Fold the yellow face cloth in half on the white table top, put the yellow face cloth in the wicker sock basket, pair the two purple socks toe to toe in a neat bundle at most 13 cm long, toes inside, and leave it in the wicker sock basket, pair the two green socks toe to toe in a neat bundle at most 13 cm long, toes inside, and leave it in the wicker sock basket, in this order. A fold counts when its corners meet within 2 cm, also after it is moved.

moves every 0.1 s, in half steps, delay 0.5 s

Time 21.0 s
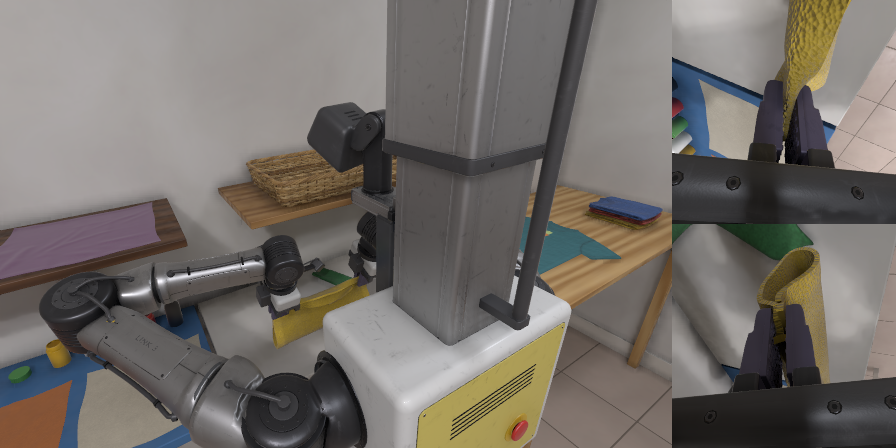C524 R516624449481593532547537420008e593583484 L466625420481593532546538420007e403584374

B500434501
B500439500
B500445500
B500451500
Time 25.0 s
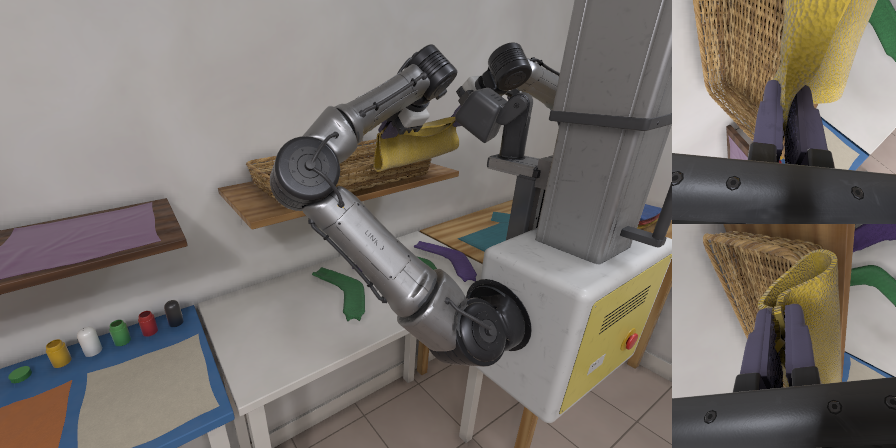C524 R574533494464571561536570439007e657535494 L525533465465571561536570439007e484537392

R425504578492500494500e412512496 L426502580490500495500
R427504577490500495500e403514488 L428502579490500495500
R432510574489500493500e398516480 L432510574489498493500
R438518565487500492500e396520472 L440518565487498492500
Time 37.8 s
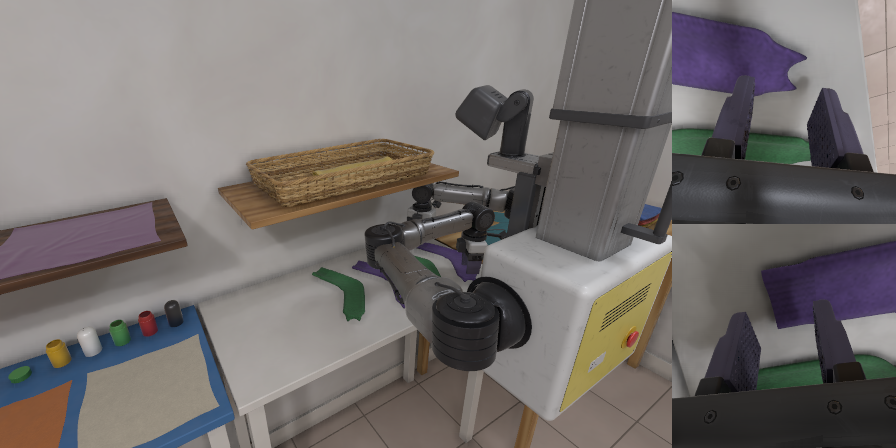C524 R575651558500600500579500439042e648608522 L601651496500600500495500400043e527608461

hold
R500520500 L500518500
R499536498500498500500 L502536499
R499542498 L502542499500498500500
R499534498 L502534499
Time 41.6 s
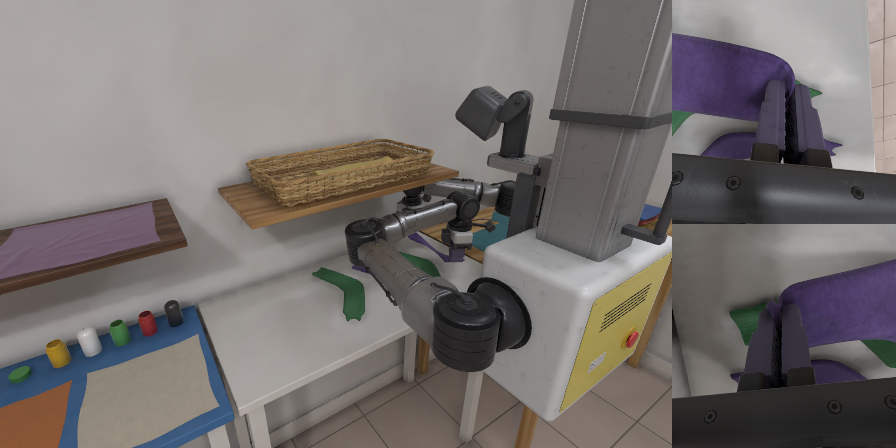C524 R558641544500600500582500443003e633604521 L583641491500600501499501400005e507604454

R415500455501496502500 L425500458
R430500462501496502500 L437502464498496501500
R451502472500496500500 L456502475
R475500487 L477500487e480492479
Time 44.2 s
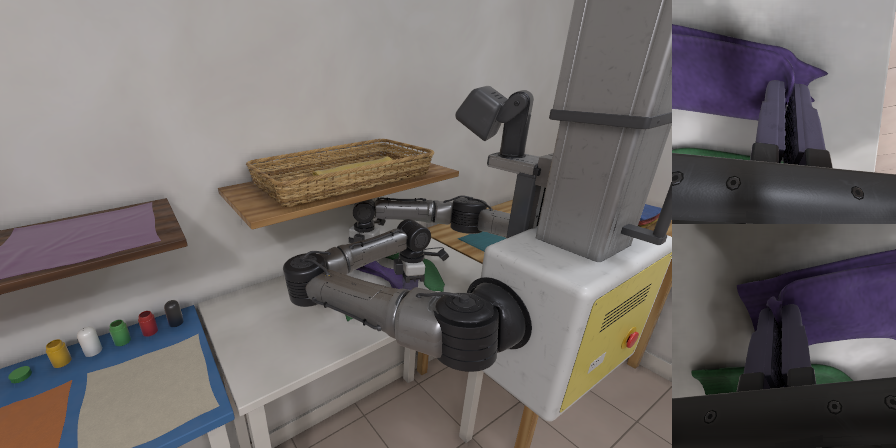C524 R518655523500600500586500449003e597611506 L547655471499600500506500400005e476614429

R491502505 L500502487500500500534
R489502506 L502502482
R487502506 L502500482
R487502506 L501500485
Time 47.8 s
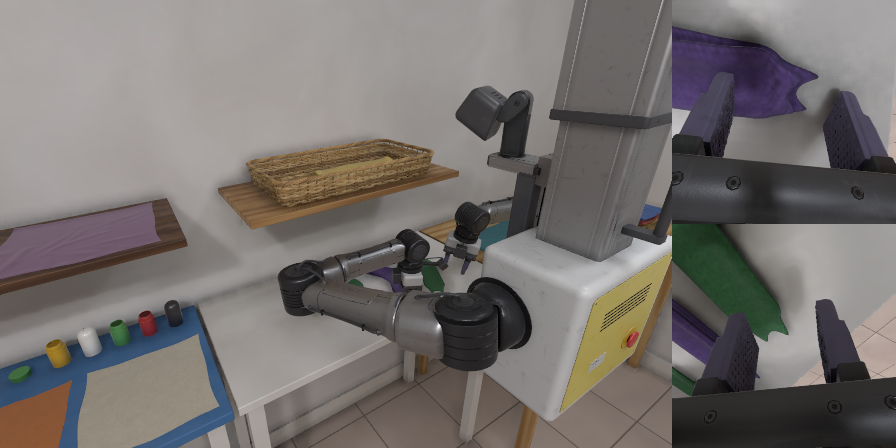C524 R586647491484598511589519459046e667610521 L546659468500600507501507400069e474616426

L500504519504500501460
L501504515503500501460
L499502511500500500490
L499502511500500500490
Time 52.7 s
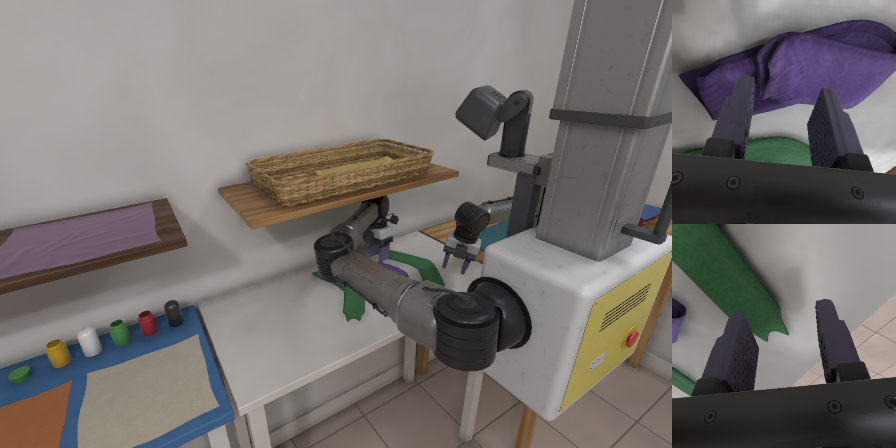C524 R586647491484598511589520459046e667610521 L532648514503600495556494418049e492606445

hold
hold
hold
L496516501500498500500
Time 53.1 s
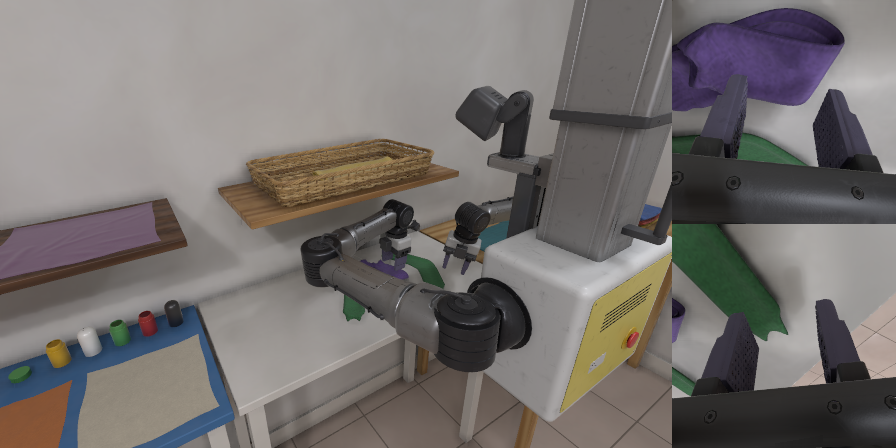C524 R586647491484598511589519459046e667610521 L542649502495599509549510414052e486606440

L492532501500494500503
L491538499500494500500
L493534498500494500500
L497530499
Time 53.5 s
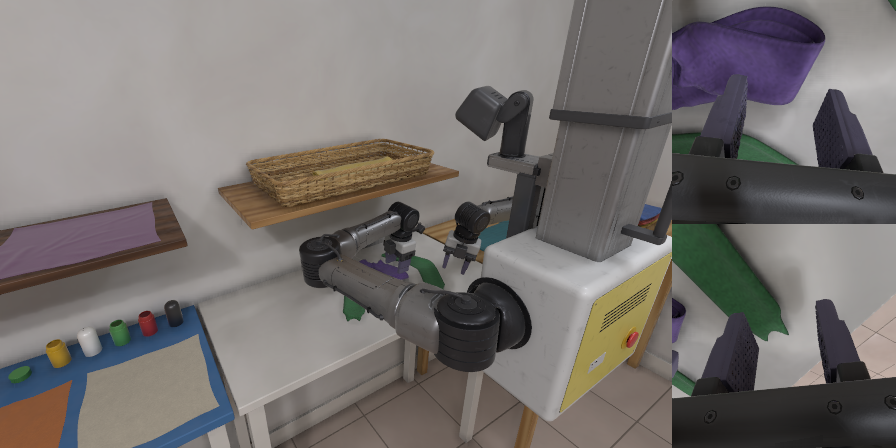C524 R586647491484598511589519459046e667610521 L542649501494599510549511413052e486606440

L500524500
L500522500
L498520501500500500460
L497512503500500500460
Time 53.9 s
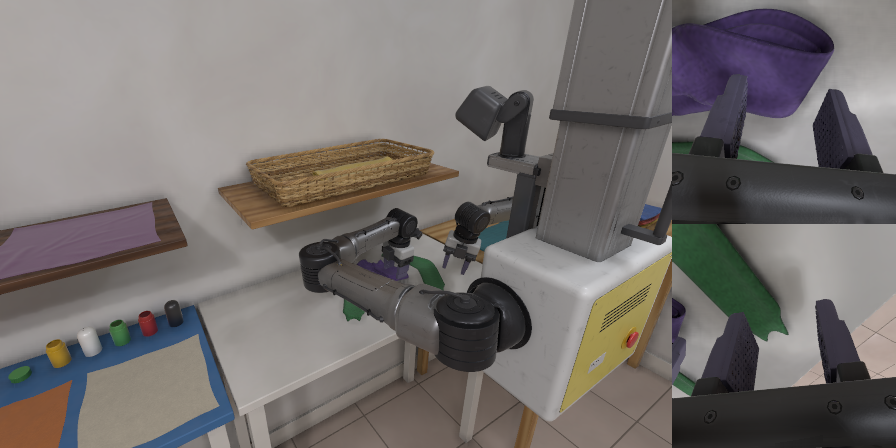C524 R586647491484598511589519459046e667610521 L541656500494599509552511415055e485610439

L496504506500500500460
L494504508
L493502511498500501460
L494504508497500499460
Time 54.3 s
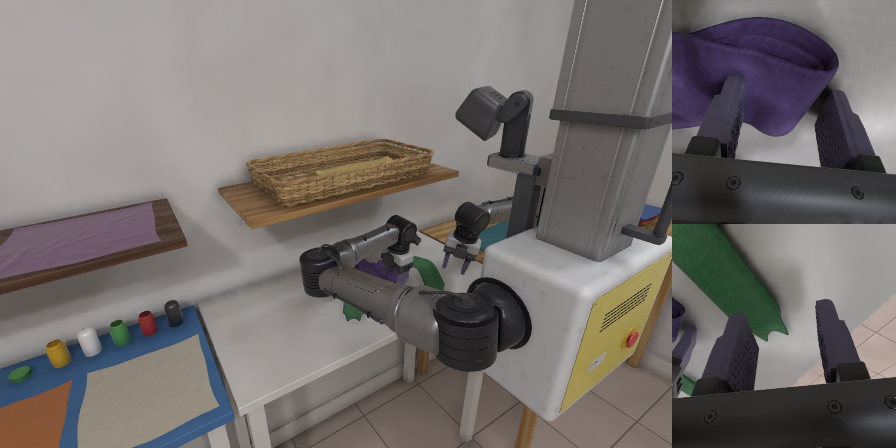C524 R586647491484598511589519459046e667610521 L541661500494599509552511416055e485613439

L496504506499500498490
L496504506500500500490
L497506505498500501491
L499506503498500501495
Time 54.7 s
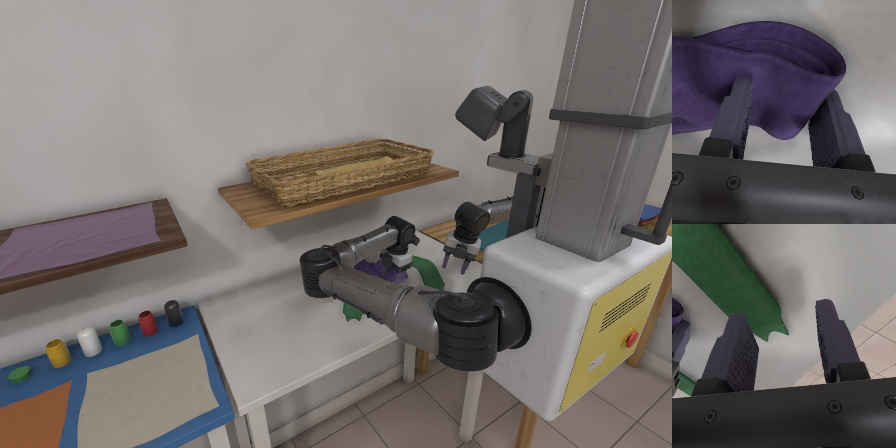C524 R585647492484598511589520459046e667610521 L540660503494599510552512416036e486613439

L498506501498500501493
L498506501499500498492
L501506497
hold
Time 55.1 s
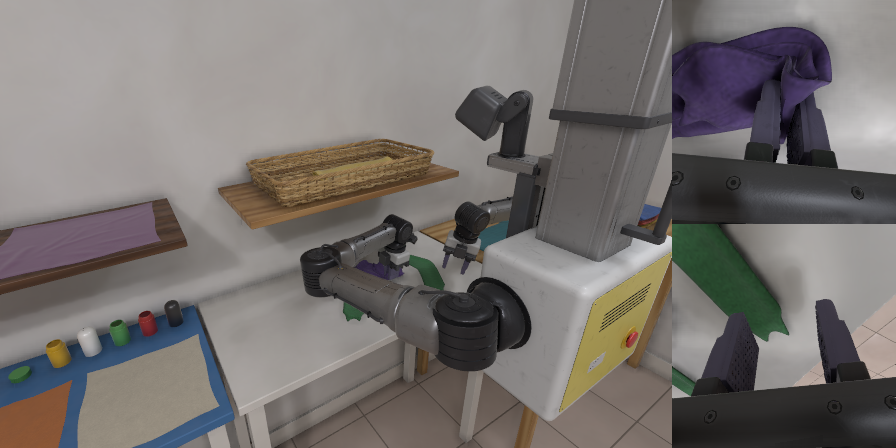C524 R586647491484598511589520459046e667610521 L539660504494599510552511416014e486612440

hold
hold
hold
L496488501496494499500
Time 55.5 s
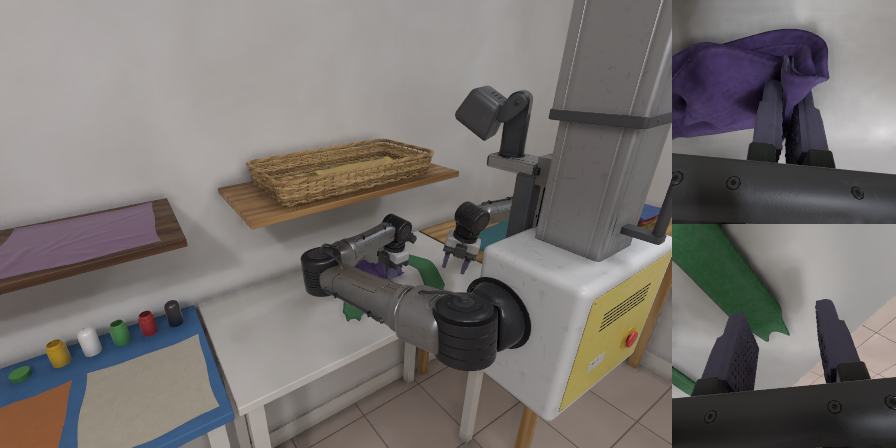C524 R585647491484598511589520459046e667610521 L538660505494599510553511416009e486613439

L491470505493486498500
L485458511492480494500
L480454515491476492500e501474504
L475460519490472491500e504476507
L474470522490470489500
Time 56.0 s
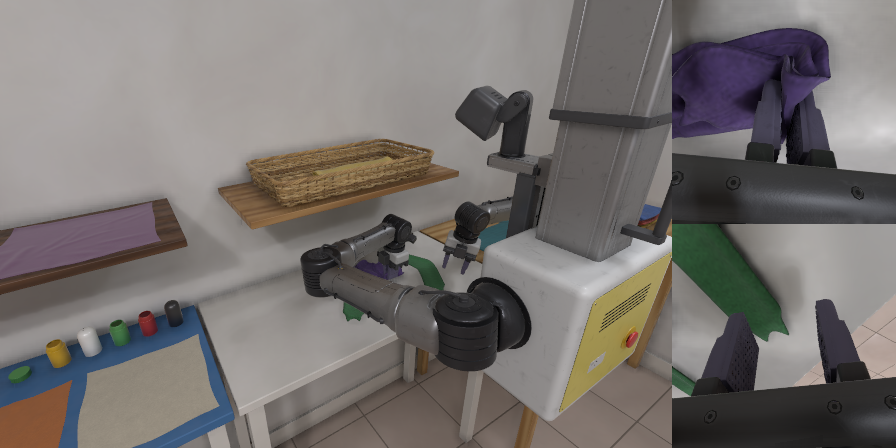C524 R586647491484598511589519459046e667610521 L538659505494599509554510417009e486612440

L472478522489470487500
L472482524489470487500
L470490525490468489500
L470500525492468488500
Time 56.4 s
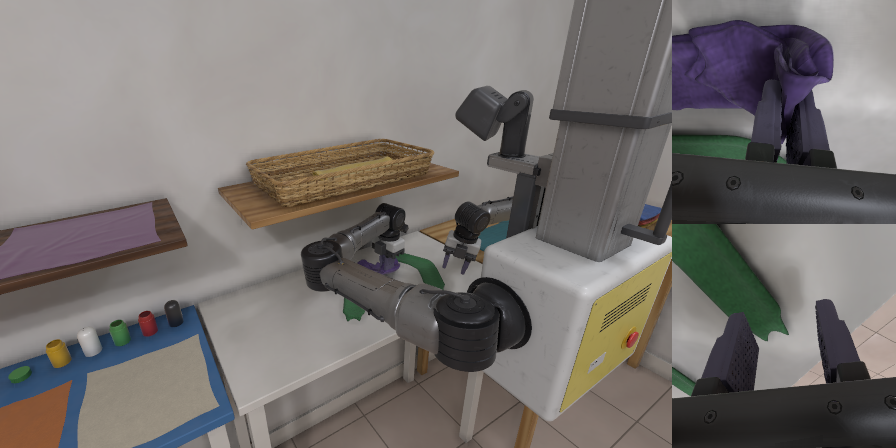C524 R586647491484598511589520459046e667610521 L534650508499600502568502427009e487607441

L468508525494468489500
L468512525494468489500
L472518524495474491500
L477524520498484494500
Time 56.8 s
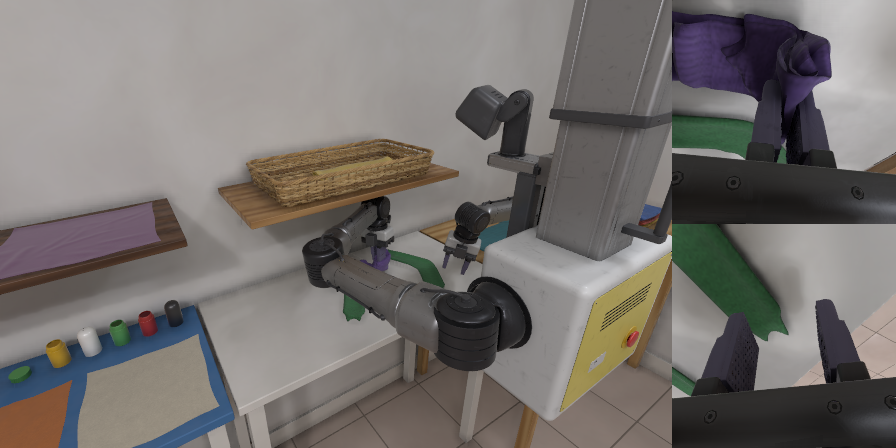C524 R586647491484598511589520459046e667610521 L528647513509599494582490444009e488607442

L482526515499492498500
L485528511500496500521
L490518508
L495506504
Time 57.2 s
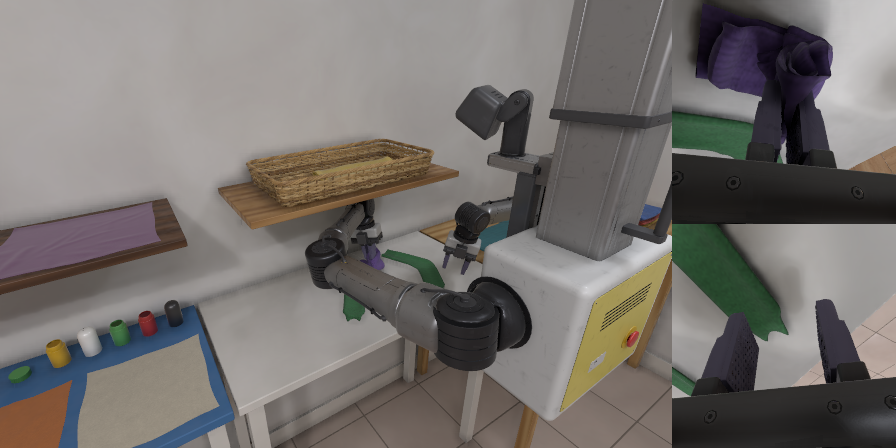C524 R586647491484598511589520459046e667610521 L521649518518598493591480464009e490609443

L496500501
L494500502
L494500502
L492498503501500502500
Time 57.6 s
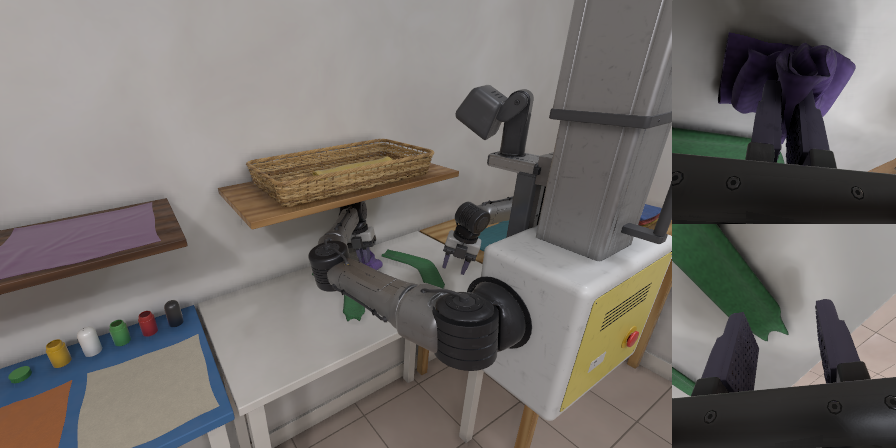C524 R586647491484598511589519459046e667610521 L518654521519598493592479468009e492612444

L489494504504500511500
L487488504508500523504
L489480504509500527500
L492474503508500523523
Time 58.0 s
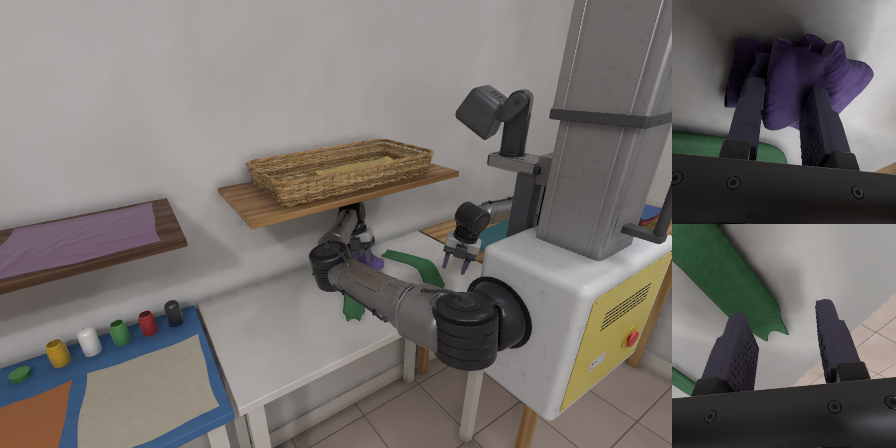C524 R586647491484598511589519459046e667610521 L517654521519598493593480468030e492612444

L504464499e495466497
L517458494501500502532e498468501
L528464489500500500500e497482499
L533480487501494502538
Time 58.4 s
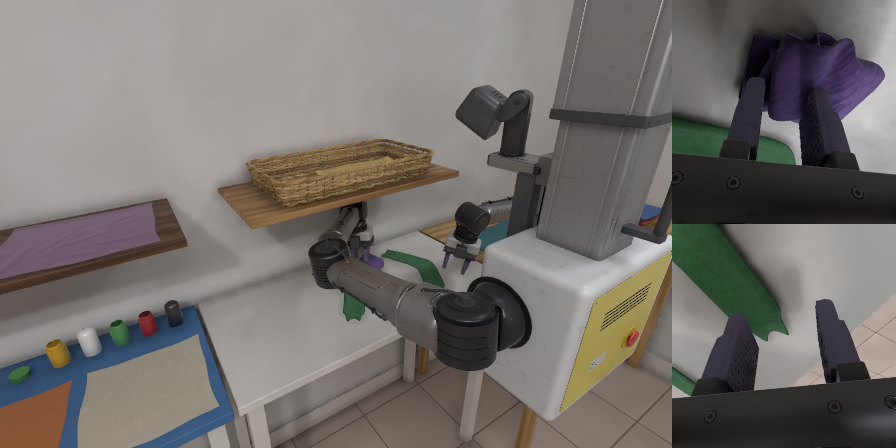C524 R586647491484598511589519459046e667610520 L515652522506600498594493467030e491609444

L524496490499462504500
L509496497501428502500
L501500502500412500500
L498500501499408498500
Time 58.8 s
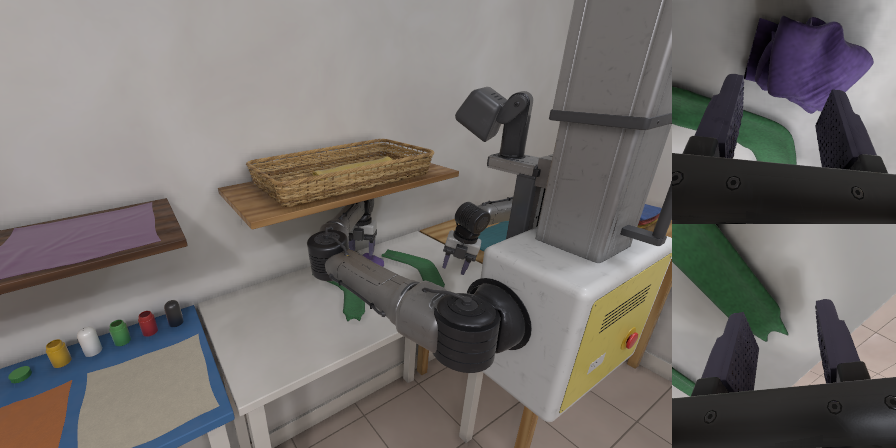C524 R585647491484598511589520459046e667610521 L518644521501600500594499467065e490603444

L502500499500408500500e502498499
L500502500500408500500
L501502502500408500500
L500504500500412500500
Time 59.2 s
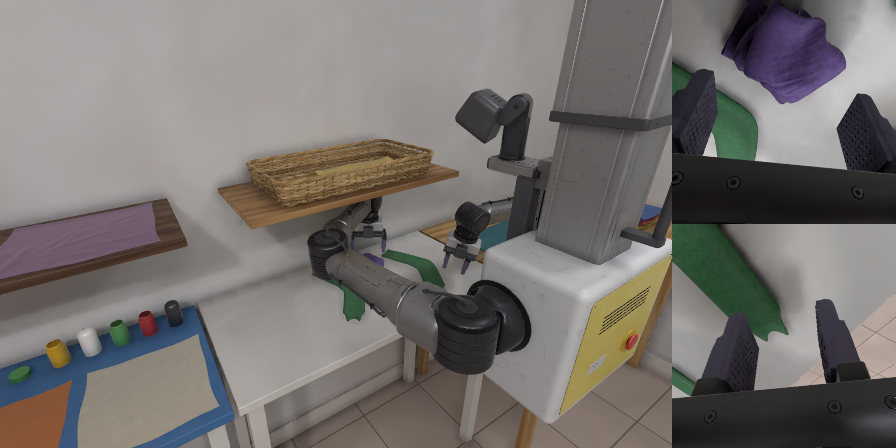C524 R586647491484598511589520459046e667610521 L521643520499600500600501510094e491603444

L499498498500444500500
hold
hold
L500500500
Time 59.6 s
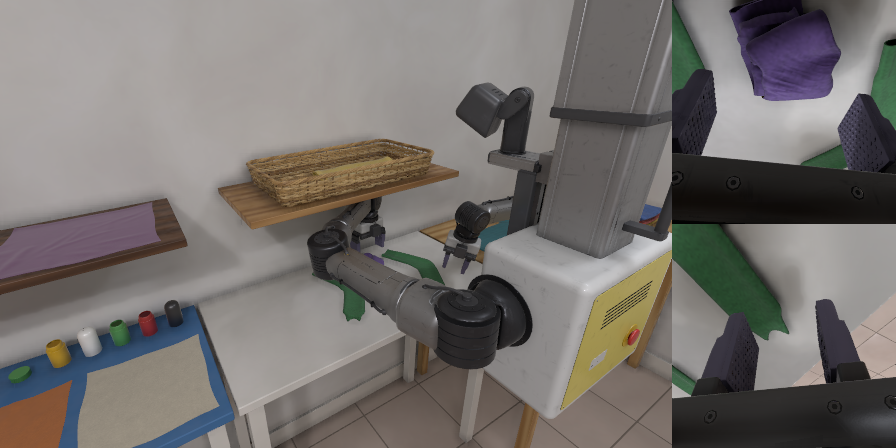C524 R586647491484598511589519459046e667609520 L521644520500600499571501570094e491604444

L503504501
L503518508
L504534513e511510507
L504546513
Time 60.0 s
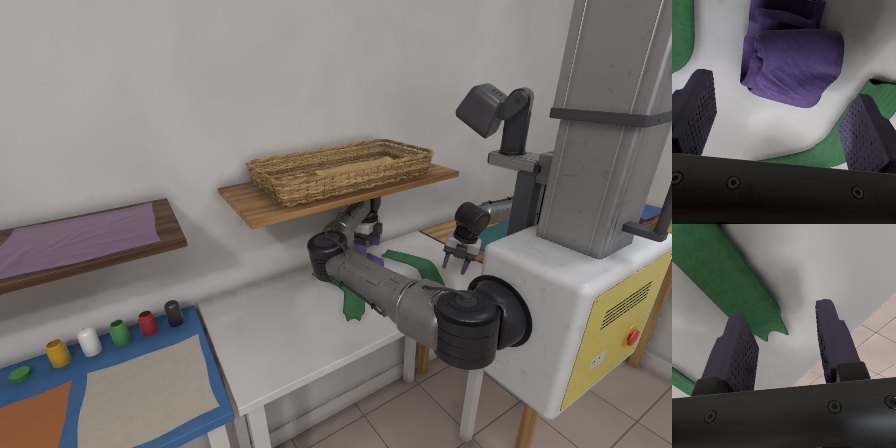C524 R586647491484598511589520459046e667609520 L521643520500600499552501586094e491604444

L503552509
L501552504
L500548500
L500538500
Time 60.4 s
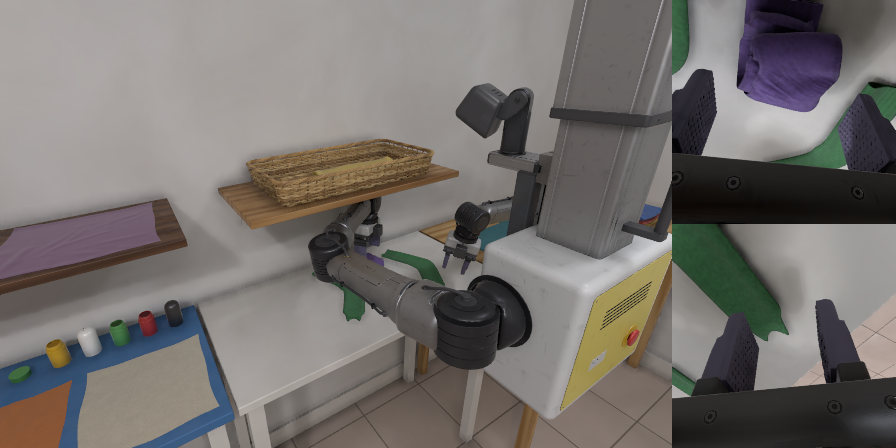C524 R586647491484598511589520459046e667610520 L521647521500600499552501585094e492606445

L500528500
L500514500
hold
L500504500500498500460
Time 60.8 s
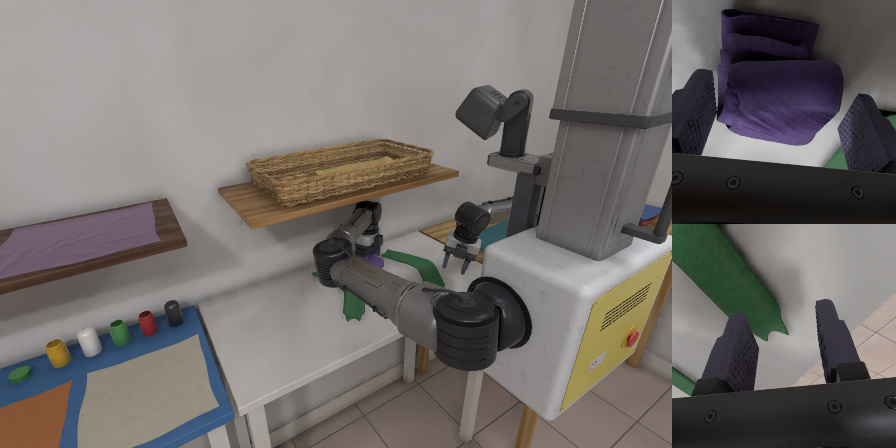C524 R586647491484598511589519459046e667610521 L522658522500600499552501585094e494611446

L500504500502498499460
L500502500502500499460
hold
hold
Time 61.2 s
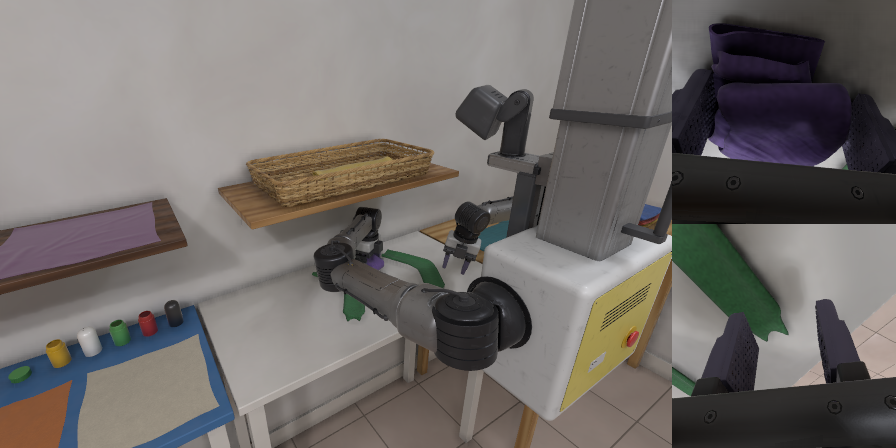C524 R586647491484598511589520459046e667610520 L522661522500600499552501585094e494613446

L500502500500500500460
L502502499500500500460
L502502499501500497490
L502502499501500497490
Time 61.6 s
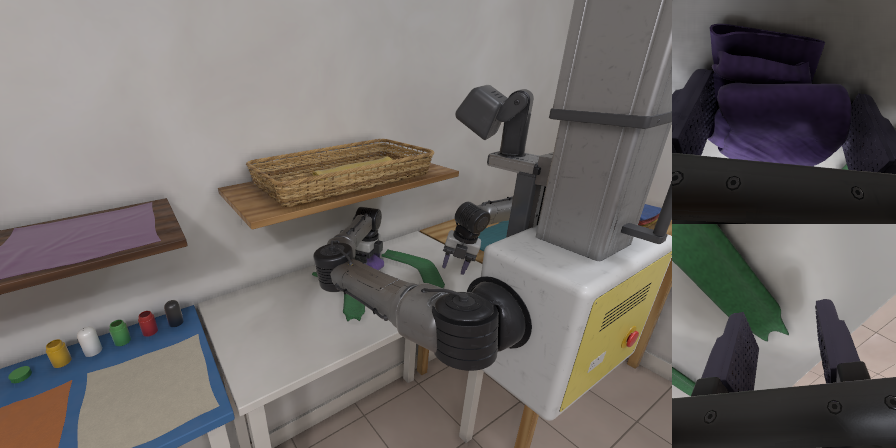C524 R586647491484598511589519459046e667610520 L522661522500600499552501586087e494613446

L500504500500500500490
L500504500500500500490
L500502500500500500490
L500502500500500500490
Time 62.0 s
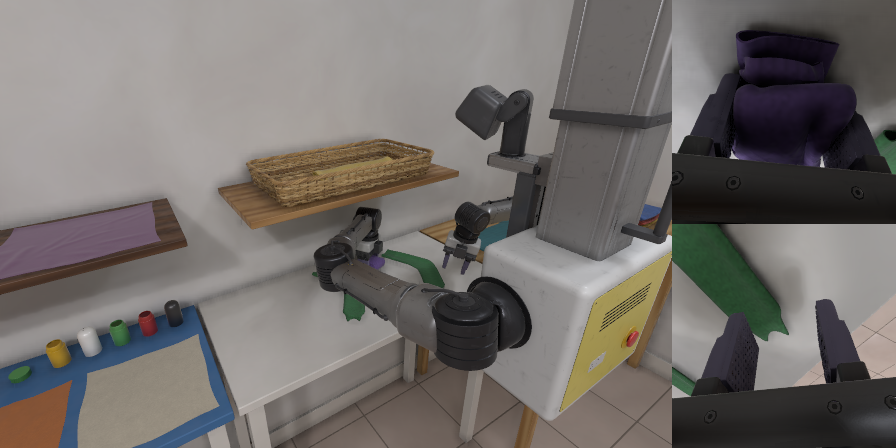C524 R586647491484598511589519459046e667610520 L522661522500600499552501586051e494613446

L502504499502500499490
L502502499502500499490
L502502499500500500490
L502504499500500500490
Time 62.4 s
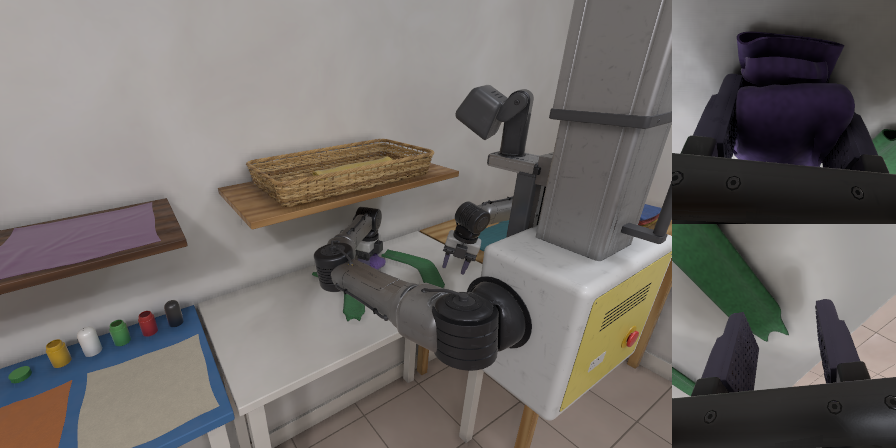C524 R586647491484598511589520459046e667610521 L521661522500600499552501586049e494613446

L500504500499500498490
L500504500499500498490
L502504499500500500490
L502504499502500499490
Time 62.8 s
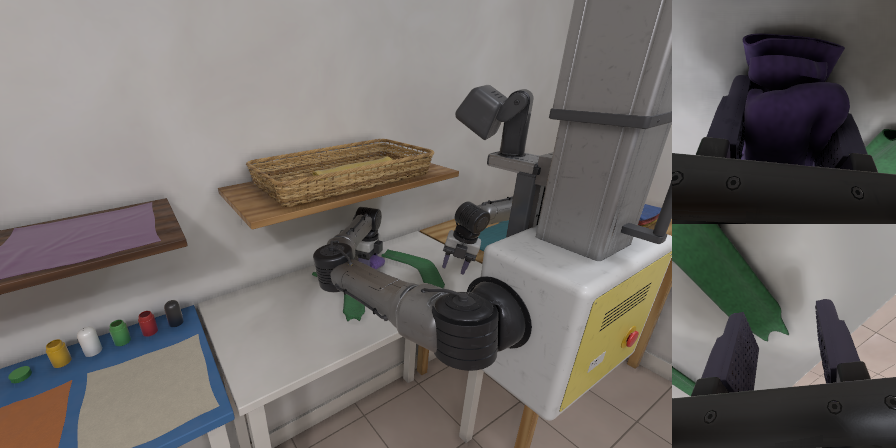C524 R585647491484598511589520459046e667610520 L521661522499600499552501586040e494613446

L502504499502500499490
L502504499500500500490
L502504499500500500490
L502504499500500500490
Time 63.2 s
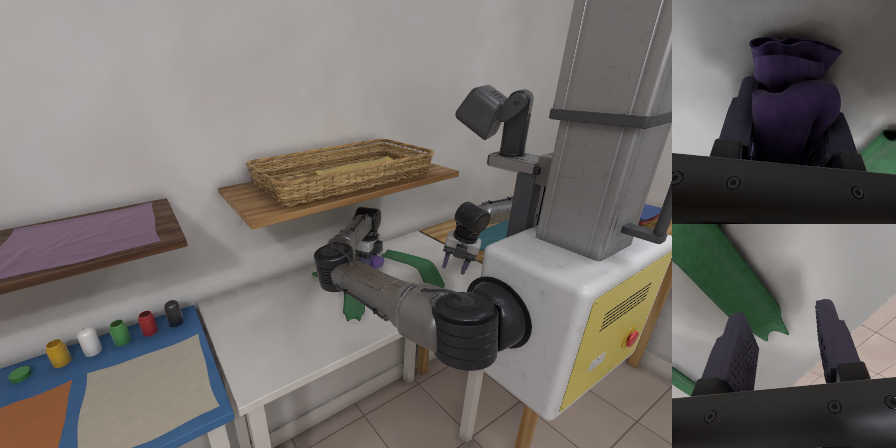C524 R585647491484598511589520459046e667610520 L521661522500600499552501586030e494613446

hold
hold
hold
L502500499499500498494
